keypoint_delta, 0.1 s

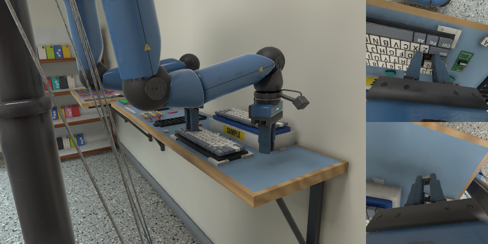R 210 265 677, 0 100 0, -61 0 -79, 18. L 18 274 947, 0 100 0, -46 0 89, 27. Base. Camera 319, -1 26 97, 100 6 0

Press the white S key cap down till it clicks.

R495496509497501497499501507 L500506500500501501500501501 B500500500
